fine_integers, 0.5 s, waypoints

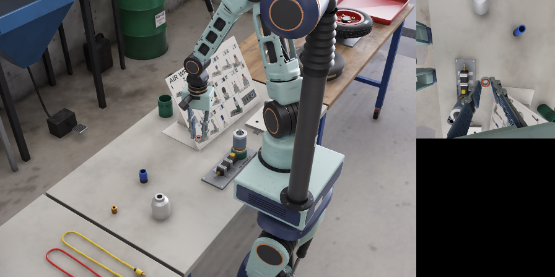R 372 -50 978, 1 0 -100, 96 29 1, 27. Base. Camera -408 1020 2029, 44 -64 -63, -83 -56 -1
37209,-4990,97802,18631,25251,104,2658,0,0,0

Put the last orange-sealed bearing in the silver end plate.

30394,-14719,99578,18664,25251,-8,0,0,-2,0
